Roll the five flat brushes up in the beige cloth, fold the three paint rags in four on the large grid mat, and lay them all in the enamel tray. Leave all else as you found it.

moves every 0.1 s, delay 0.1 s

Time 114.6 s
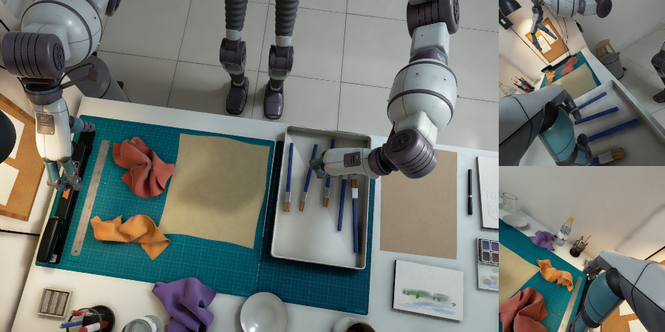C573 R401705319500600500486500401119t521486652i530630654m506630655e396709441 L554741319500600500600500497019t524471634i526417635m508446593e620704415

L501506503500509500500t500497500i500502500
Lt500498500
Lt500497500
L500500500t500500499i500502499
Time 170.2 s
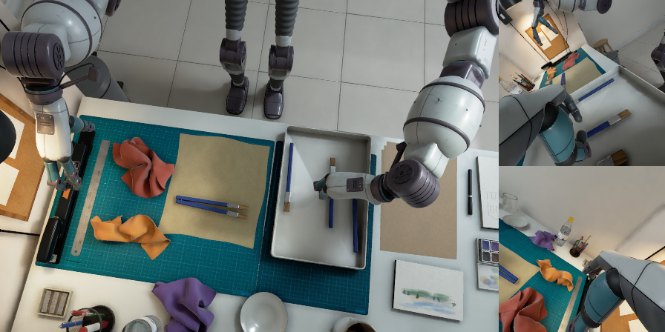C573 R401705319500600500486500401119t521486652i530630654m506630655e396709441 L556746305500600500600500492010t524464633i526422635m508445593e633681397

L499508501500501500500t500500501m500500502
L500516502
L500521503500502500500
L500520503
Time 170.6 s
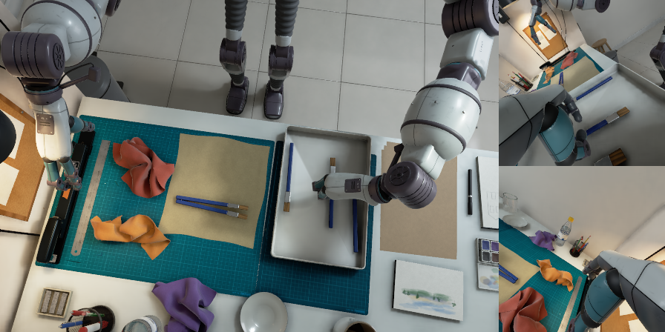C573 R401705319500600500486500401119t521486652i530630654m506630655e396709441 L556751306500600501600500491008t524462633i526422635m508446593e632682397

L500515502
L501511501
L500508500
L500507500
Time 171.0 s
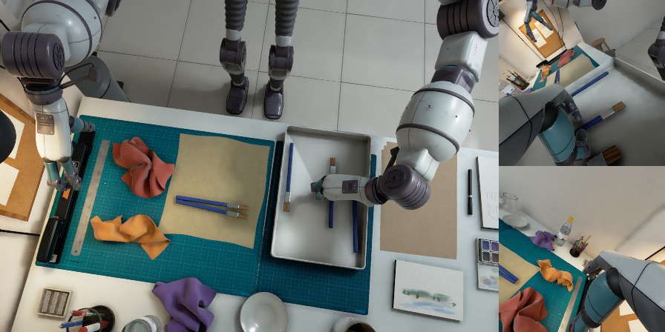C573 R401705319500600500486500401119t521486652i530630654m506630655e396709441 L556756306500600500600500490008t524462633i526421635m508446593e630684398

L500505500
L500502500
hold
hold
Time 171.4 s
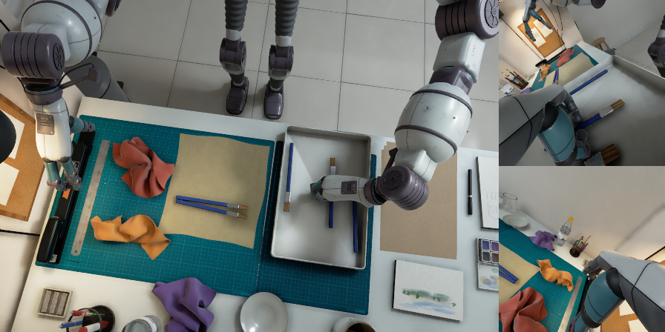C573 R401705319500600500486500401119t521486652i530630654m506630655e396709441 L556758306500600500600500490008t524462633i526421635m508446593e630685398

Lt500496500i500503500
Lt500495500i500505500
Lt500495500
Lt500497500i501505500
Lt500498500i501505500
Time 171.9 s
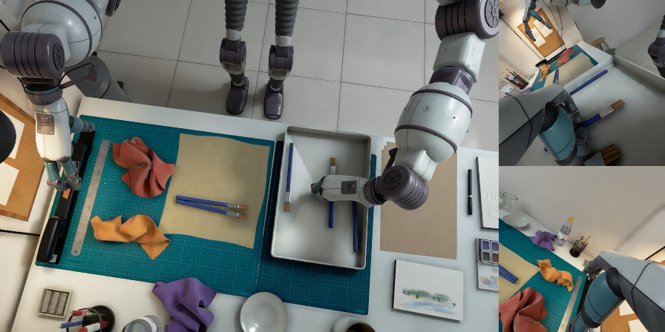C573 R401705319500600500486500401119t521486652i530630654m506630655e396709441 L556758306500600500600500490002t524458633i527425635m508446593e630685398

Lt500498500i501505500
Lt500501500i500500499
Lt500499498i500501498m500500498
Lt500497498i500503498m500501496
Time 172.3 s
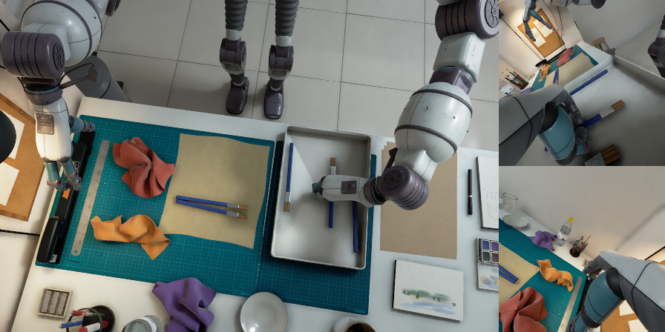C573 R401705319500600500486500401119t521486652i530630654m506630655e396709441 L556758306500600500600500490000t524457634i527429636m508446593e630685398

Lt501496497i501504498
Lt501495499i501505499m500500496
Lm500500496
Lm500500496
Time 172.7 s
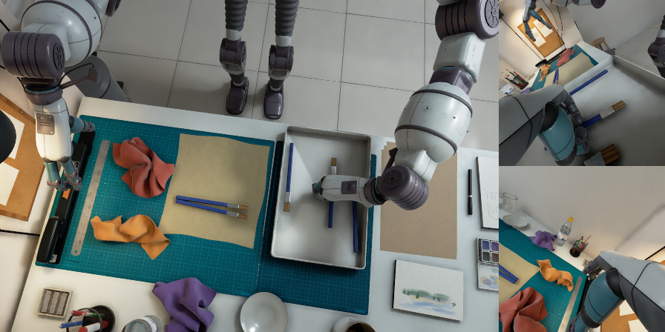C573 R401705319500600500486500401119t521486652i530630654m506630655e396709441 L556758306500600500600500490000t524456632i527429635m508446589e630685398

Lt500495498i500505498m500500496
Lm500500496
L500498500m500500496
L500495500
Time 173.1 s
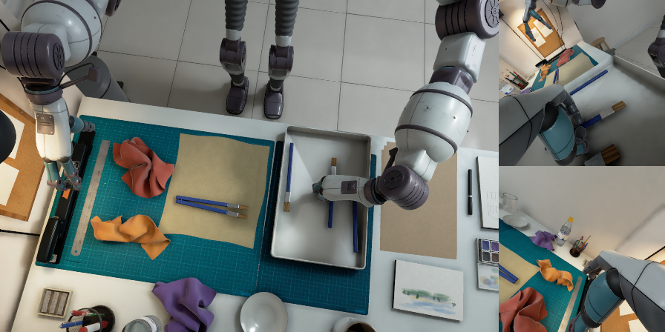C573 R401705319500600500486500401119t521486652i530630654m506630655e396709441 L556758307500600500600500490000t524456633i527430635m509446584e630685398

L500491499m500499497e504494498
L500490499
L500489500
L500490501
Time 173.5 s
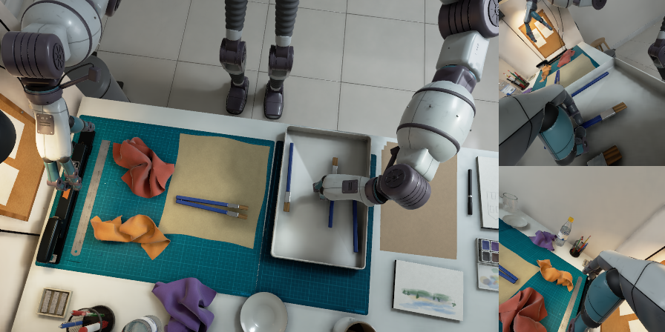C573 R401705319500600500486500401119t521486652i530630654m506630655e396709441 L556756306500600500600500490000t524456633i527430636m509446580e631683398

L500486500
L500480499
L500480499
L500489500
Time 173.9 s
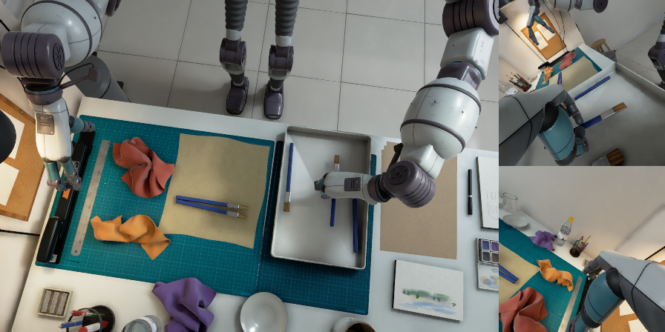C573 R401705319500600500486500401119t521486652i530630654m506630655e396709441 L556749306500600500600500490000t524456633i527430636m509445579e633681398

hold
hold
hold
L492494499500494500500
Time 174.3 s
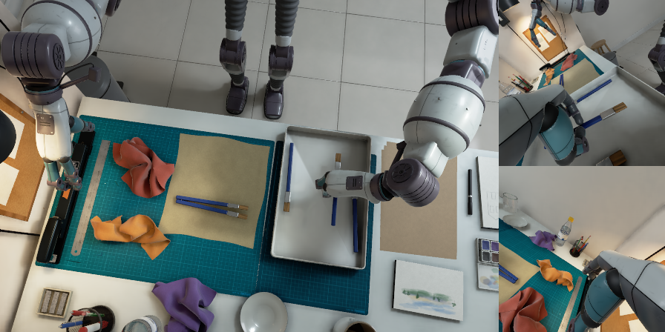C573 R401705319500600500486500401119t521486652i530630654m506630655e396709441 L556746306500600500600500490000t524456633i527430636m509445579e633680398

L484488499500487500500
L478486498500483500500
L476489498499483500500
L473492497499483500500
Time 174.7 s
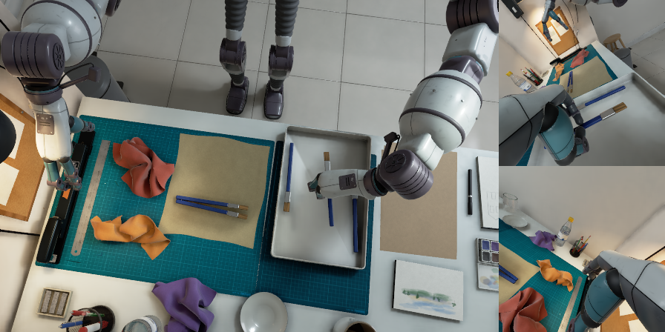C573 R401705319500600500486500401119t521486652i530630654m506630655e396709441 L549742306500600501600500508000t524456633i527430636m509445579e634681399

L471493497499483500500
L469494497500483500500
L467494497500483500500e492506497
L465495496499483501500e489507495
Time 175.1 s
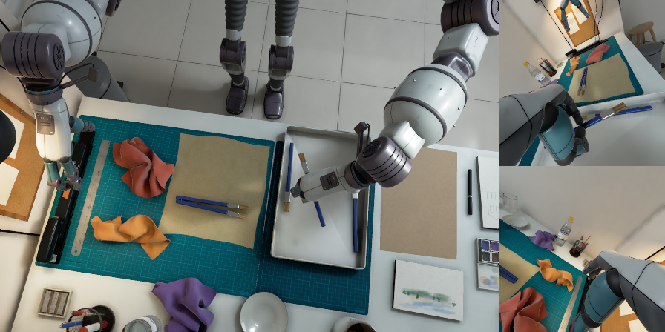C573 R401705319500600500486500401119t521486652i530630654m506630655e396709441 L537739305501600501595499532000t524456633i527430636m509445579e632683399

L464496496499483501500e485510496
L463497497499484500500
L462498497499484500500
L461499496499483500500t501495498i501506497m500499499
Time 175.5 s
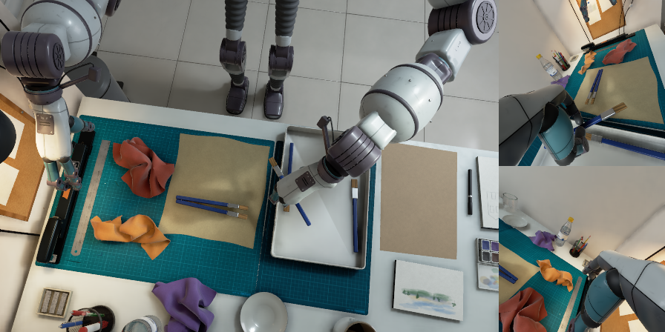C573 R401705319500600500486500401119t521486652i530630654m506630655e396709441 L523738303500600501584499554000t524456633i527430636m509445579e626687396

L461500496499483500500
L461501497499483499500
L462503497499483499500
L462503496499483499500
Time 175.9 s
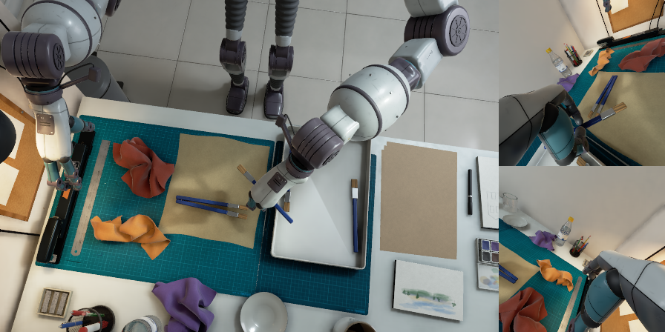C573 R401705319500600500486500401119t521486652i530630654m506630655e396709441 L507738301500600501569499573000t524456633i527430636m509444578e614694394

L463504496499483500500
L464505497499483500500
L466507497499483499500
L468508497499483499500
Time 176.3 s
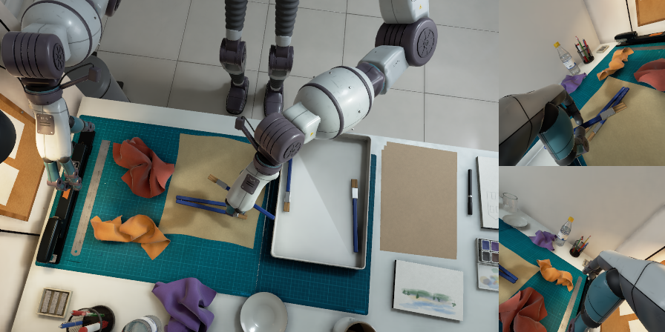C573 R401705319500600501486501401119t521486652i530630654m506630655e396709441 L492739300499600501549500587000t524456633i527430636m509444578e598701392

L470510498499483499500
L472512498499483499500
L474513498499483499500
L478516499499483499500e465508502
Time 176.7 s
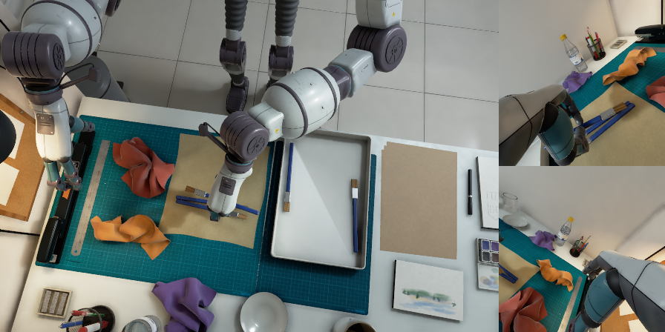C573 R401705319500600500486500401119t521486652i530630654m506630655e396709441 L481743299499600501529500596000t524456633i527430636m509444578e581706393

L481519499500485499500
L489519499500490499500
L496517500
L501516501
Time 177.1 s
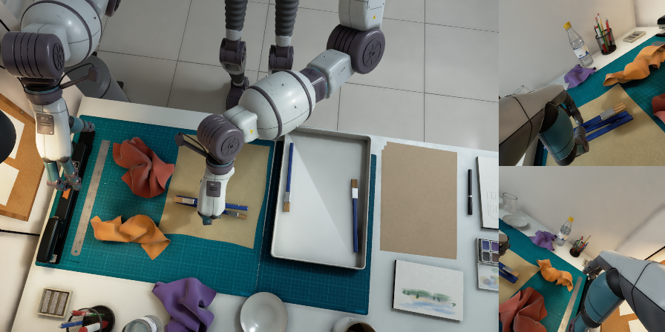C573 R401705319500600500486500401119t521486652i530630654m506630655e396709441 L473750298499600501509499600000t524456633i527430636m509444578e568709394

L501514501
L500508500
L500503500499500500500
hold
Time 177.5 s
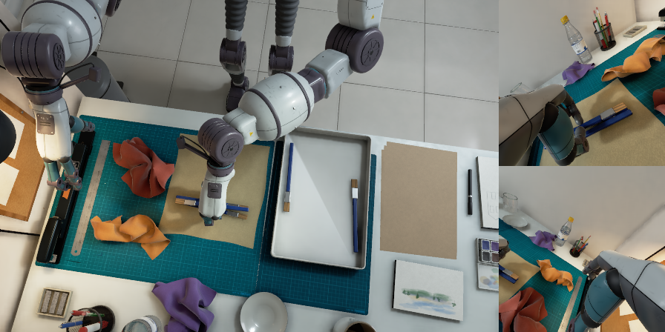C573 R401705319500600500486500401119t521486652i530630654m506630655e396709441 L473755298500600501509500600000t524456633i527430636m509444578e568710395

hold
L500500500t501496499i501505498
Lt500499499i500502499
Lt500501500i500499500
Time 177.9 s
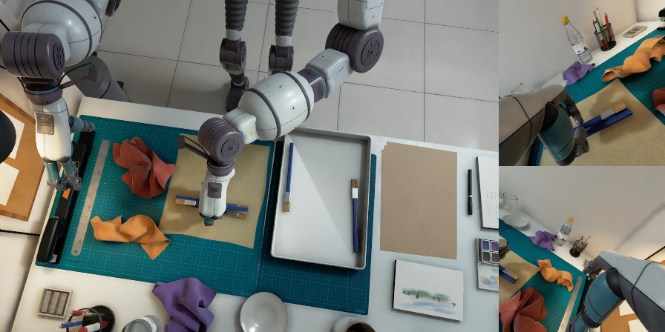C573 R401705319500600500486500401119t521486652i530630654m506630655e396709441 L473755298500600500509500600000t524456633i527430636m509444578e568710396

hold
Lt500501500i500498500
Lt500504500i499495500m500501505
Lt500506500i499493500m500502509
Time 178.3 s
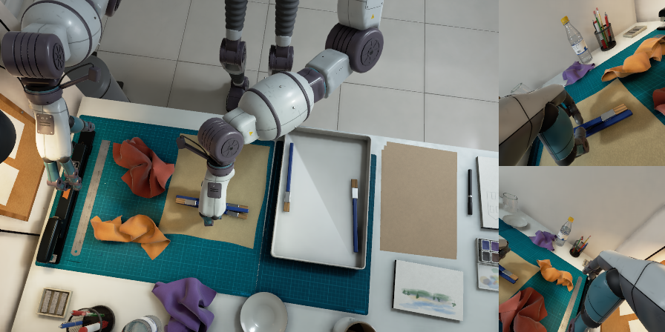C573 R401705319500600500486500401119t521486652i530630654m506630655e396709441 L473755298500600500509500600000t524457633i527428636m509444578e568710396

Lt500504500m500501510
Lm500500508
Lm500500505
Lm500500504
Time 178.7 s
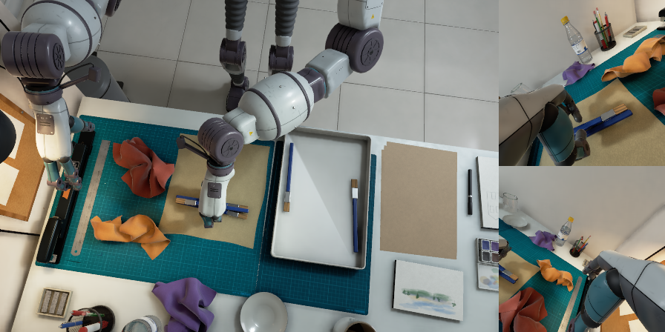C573 R401705319500600500486500401119t521486652i530630654m506630655e396709441 L473755298500600500509500600007t524462633i526422636m509446590e568710396

hold
hold
L500496500t500501500i500499499
L500491500
L500488500t500505500i499495499
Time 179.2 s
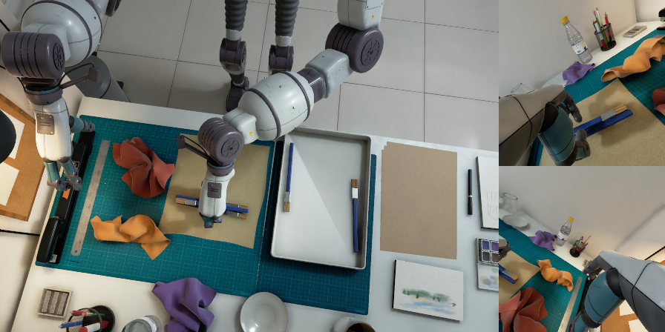C573 R401705319500600500486500401119t521486652i530630654m506630655e396709441 L473754298500600500509500600007t524462633i526422636m509446593e568710396

L501488500500501500500t500502500i500498500
L506483499500506500500t500504500i499496500
L512478498500510500500t500506501i499494501
L517477498499513501500t501509502i499491500
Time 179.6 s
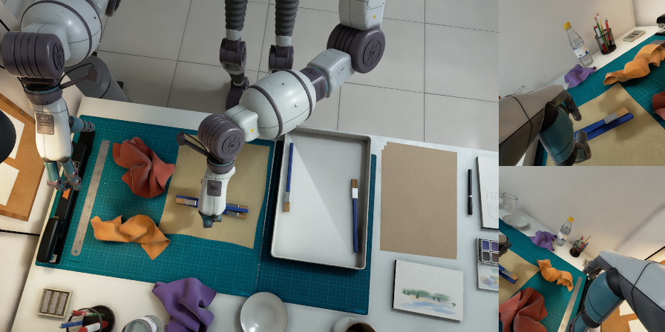C573 R401705319500600500486500401119t521486652i530630654m506630655e396709441 L473750298500600500510500600012t524465633i526418635m509446593e569710394

L519482499500514501500t500510503i498490503e533490494
L521485498500514501500t498511508i498492506e534489494
L522486497500513502500t496511513i497490514e534489496
L524489498500513502500t498510514i498493515
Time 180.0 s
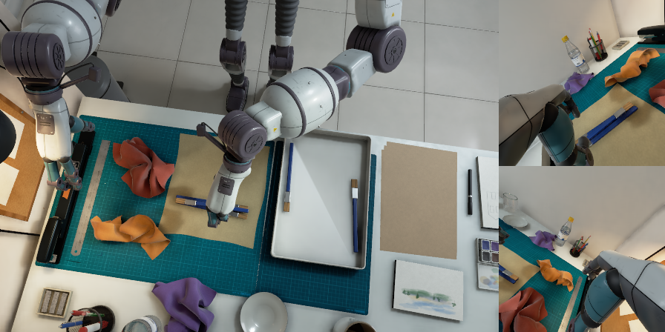C573 R401705319500600500486500401119t521486652i530630654m506630655e396709441 L481741297499600498530502595030t524477637i524406638m509446593e582706392

L526490498500514502500t502510511i499490511
L528491498499514502500t502512506
L529492497500514502500t500511503i500488502
L530494498500513501500t501510501i500488501
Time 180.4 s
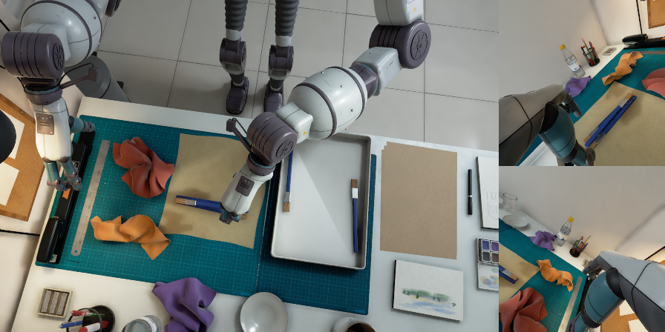C573 R401705319500600500486500401119t521486652i530630654m506630655e396709441 L491737297497600497548504588051t523491653i522394654m509446593e596701392

L530495497500513501500t502511500i500487500
L531497498500514502500t499511499i500489499
L532497497500514502500t498512498i500490498
L532498497500514502500t498509498i500493498
